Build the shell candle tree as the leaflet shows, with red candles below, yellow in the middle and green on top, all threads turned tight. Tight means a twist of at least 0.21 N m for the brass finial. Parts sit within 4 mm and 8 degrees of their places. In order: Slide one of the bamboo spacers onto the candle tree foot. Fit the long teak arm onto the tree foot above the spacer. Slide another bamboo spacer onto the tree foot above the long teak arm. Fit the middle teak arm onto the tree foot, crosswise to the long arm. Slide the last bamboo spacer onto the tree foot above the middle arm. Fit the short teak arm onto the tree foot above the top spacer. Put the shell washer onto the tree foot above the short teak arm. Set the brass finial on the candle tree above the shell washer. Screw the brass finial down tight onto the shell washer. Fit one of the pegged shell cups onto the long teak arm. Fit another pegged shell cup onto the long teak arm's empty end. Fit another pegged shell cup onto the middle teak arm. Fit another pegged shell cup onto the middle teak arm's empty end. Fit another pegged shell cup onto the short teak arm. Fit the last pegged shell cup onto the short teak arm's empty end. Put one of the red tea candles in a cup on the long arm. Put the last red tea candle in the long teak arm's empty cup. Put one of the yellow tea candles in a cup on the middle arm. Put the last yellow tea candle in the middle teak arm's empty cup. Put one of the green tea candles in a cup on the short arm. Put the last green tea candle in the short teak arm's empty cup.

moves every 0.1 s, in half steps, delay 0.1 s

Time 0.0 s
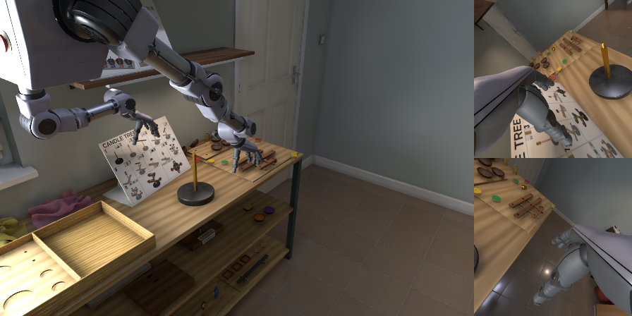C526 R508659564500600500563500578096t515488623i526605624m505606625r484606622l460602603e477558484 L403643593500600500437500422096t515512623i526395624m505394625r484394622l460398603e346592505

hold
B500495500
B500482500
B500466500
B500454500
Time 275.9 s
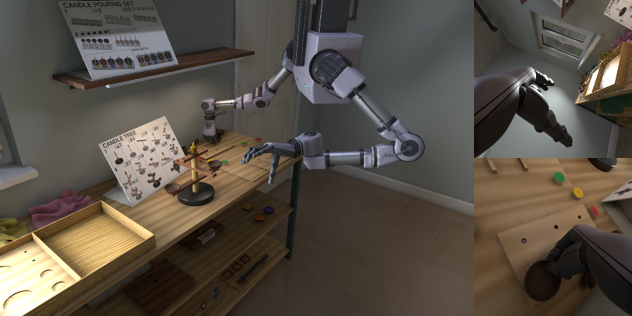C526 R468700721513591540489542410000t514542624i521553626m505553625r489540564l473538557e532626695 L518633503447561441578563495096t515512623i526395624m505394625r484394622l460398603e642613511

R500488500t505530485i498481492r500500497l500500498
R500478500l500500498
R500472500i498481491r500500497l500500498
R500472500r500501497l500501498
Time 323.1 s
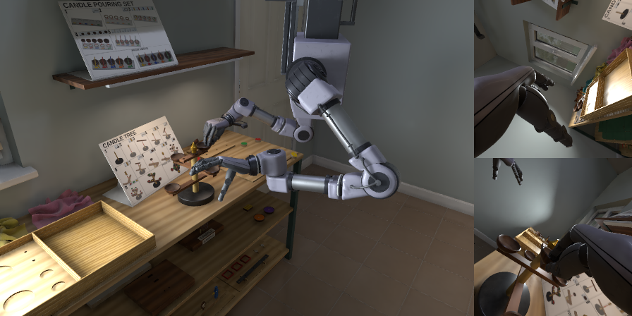C526 R470652601457581459451441436000t515539624i521551625m505551626r488543555l472541551e578644625 L478633479434561457574563475096t515512623i526395624m505394625r484394622l460398603e599613455

R498500502
hold
hold
Rt504525489i499487494m500489494
Rt501509497i500495498m500496498
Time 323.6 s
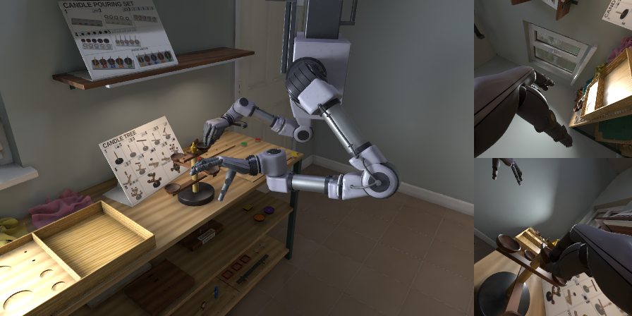C526 R469652601457581459450441436000t515539624i521551625m505551626r488543555l472541551e578644626 L478633479434561457574563475096t515512623i526395624m505394625r484394622l460398603e599613455

Rt500499500i500501500m500501500
hold
Ri500501500m500501500
Rt500500499i500501500m500501500
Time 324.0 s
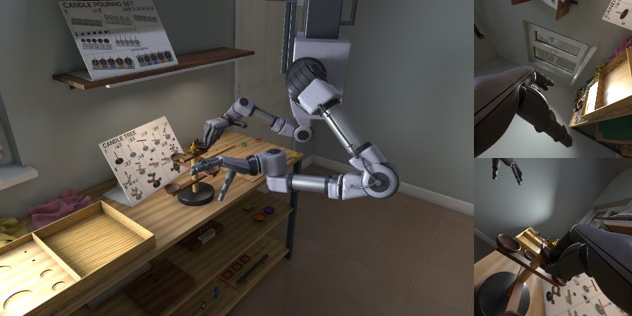C526 R469652601457581459451441436001t515536625i521553626m505552626r488543555l472541551e578644626 L478633479434561457574563475096t515512623i526395624m505394625r484394622l460398603e599613455

Rt500498500i500503500m500503500
Rt500494499i501508499m500509499r500499503l500499502
Rt500492500i501509499m500510499r500498506l501498505
Rt500495500i501507500m500507499r500497507l501498506
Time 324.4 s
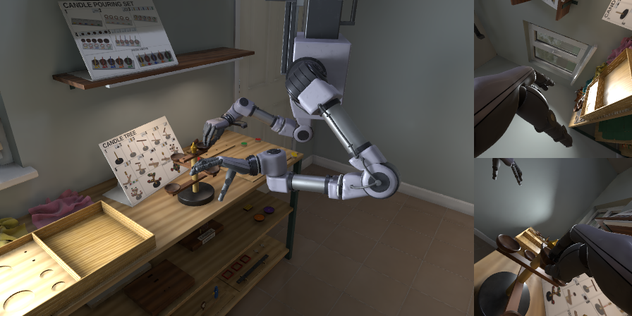C526 R469652601457581459450441436007t515534624i521556625m505556626r488542556l472540551e578644626 L478633479434561457574563475096t515512623i526395624m505394625r484394622l460398603e599613455

Rt500499500r500498506l501498506
Rt500502500r500500505
Rl500500503
Ri500499500
